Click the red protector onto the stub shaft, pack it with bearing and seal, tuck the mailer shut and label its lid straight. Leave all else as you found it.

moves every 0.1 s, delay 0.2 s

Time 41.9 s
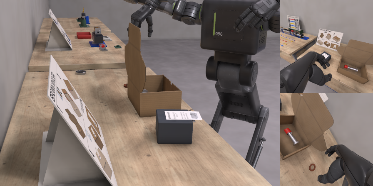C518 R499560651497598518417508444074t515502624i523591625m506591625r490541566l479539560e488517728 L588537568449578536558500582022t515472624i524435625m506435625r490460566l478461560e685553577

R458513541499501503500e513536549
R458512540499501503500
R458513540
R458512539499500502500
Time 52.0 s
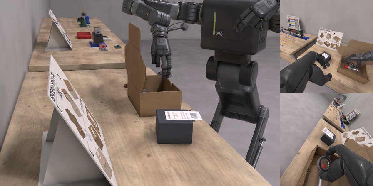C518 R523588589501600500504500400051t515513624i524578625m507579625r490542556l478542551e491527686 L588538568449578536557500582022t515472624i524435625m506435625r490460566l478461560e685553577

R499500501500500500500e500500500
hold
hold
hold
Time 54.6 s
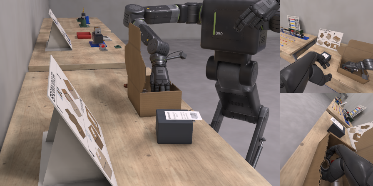C518 R523616589500600500505500400051t515513624i524578625m507579625r490542556l478542551e492541681 L588537568449578536557500582022t515472624i524435625m506435625r490460566l478461560e685553577

R500499501m500501500r500499501l500500501
Rt500499500i500502500m500502500
Rt500499500i500502500m500503500
Rt500497500i500504500m500504500
Rt500494500i500507500m500506500r500498502l501498502
Rt500496500r500499506l501499503
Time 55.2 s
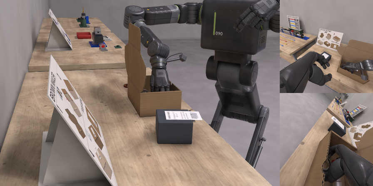C518 R523618589500600500505500400056t515510624i524580625m507581625r490542557l478542552e492542681 L588537568449578536557500582022t515472624i524435625m506435625r490460566l478461560e685553577

Rl501499506
Rr500500503l501499505
Rt500501500r500500502
Rr500500502l500500502
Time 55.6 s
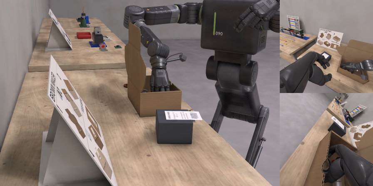C518 R523618589500600500505500400067t515506624i524587625m507587625r490540562l478540555e492542681 L588538568449578536557500582022t515472624i524435625m506435625r490460566l478461560e685553577

Rr500500502
Rr500500502l500500501
Rr500500502
R500496501
R500486501
R500473501
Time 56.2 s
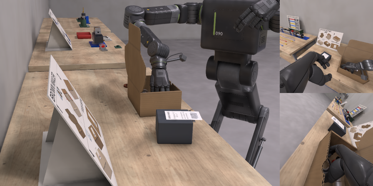C518 R523618589500600500505500400066t515506624i524587625m507587625r490540565l478539559e492542681 L588537568449578536557500582022t515472624i524435625m506435625r490460566l478461560e685553577

R500460501e498478504
R500454503e498473506
R500451506e497474510
R501454514500501500500e495477516
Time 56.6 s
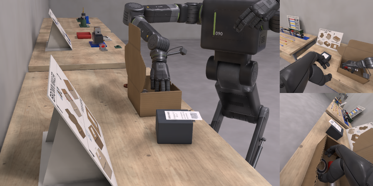C518 R523609589500600500505500400066t515506624i524587625m507587625r490540566l478539559e491537682 L588538568449578536558500582022t515472624i524435625m506435625r490460566l478461560e685553577

R502463531500503500500e492480527
R502472547500504500500e488485540
R501480557500505500500i500499500e487490548
R498487560501504499500e489494552
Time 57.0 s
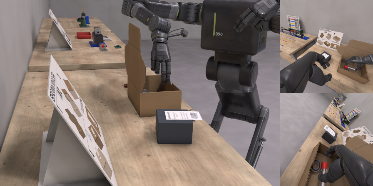C518 R524591594500600500503500400066t515506624i524587625m507587625r490540566l478539559e489528689 L588538568449578536558500582022t515472624i524435625m506435625r490460566l478461560e685553577

R491491559
R483495558
R476499555501499500500
R471501553501498500500
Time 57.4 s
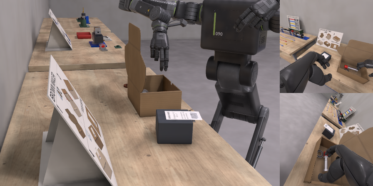C518 R523585617500600499498499400066t515506624i524587625m507587625r490540566l478539559e485525710 L588537568449578536558500582022t515472624i524435625m506435625r490460566l478461560e685553577

R469503553501497500500
R469503552500497500500
R468504552500497500500
R467508548
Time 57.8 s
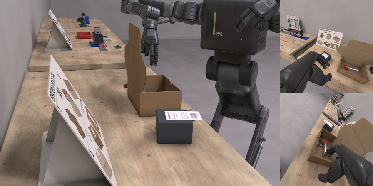C518 R513585639500600500500500400066t515506624i524586625m507587625r490540566l478539559e487532738 L588537568449578536558500582022t515472624i524435625m506435625r490460566l478461560e685553577

R465519539501500500500
R464531528501502500500
R467540513501504500500
R472541503501505500500
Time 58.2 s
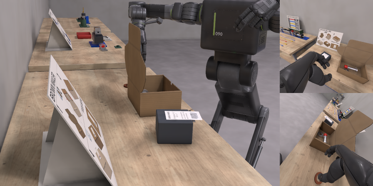C518 R500589659500600499502499400066t515506624i524586625m507587625r490540566l478539559e496540761 L588537569449578536558500582022t515472624i524435625m506435625r490460566l478461560e685553577

R480532498
R488520498500502501500
R495509499
hold
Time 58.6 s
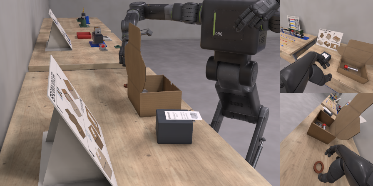C518 R488604662501600500497500400066t515506624i524586625m507587625r490540566l478539559e497541762 L587537568449578536557500582022t515472624i524435625m506435625r490460566l478461560e685553577

hold
hold
hold
hold
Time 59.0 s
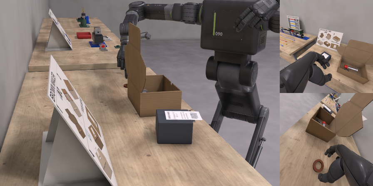C518 R487607662500600500496500400066t515506624i524586625m507587625r490540566l478539559e497541761 L588537568449578536557500582022t515472624i524435625m506435625r490460566l478461560e685553577

hold
R501499499500501500500
R501499498
hold
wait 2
